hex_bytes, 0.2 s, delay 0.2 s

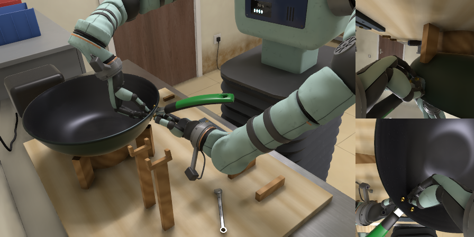R -102 392 620, 86 47 -20, -46 88 7, 0, tips 11 38 103, 18 44 105, 4 44 105. L -84 400 618, -88 -44 18, 2 -41 -91, 5, tips 15 -25 90, 15 -50 92, 5 -36 57. Base. Camera 1397, -4 56 83, 100 7 0

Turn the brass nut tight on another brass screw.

800800800800800800FFF8008008008008008008008008008068057FC84A897510EB8800800800800800800800800822800800800
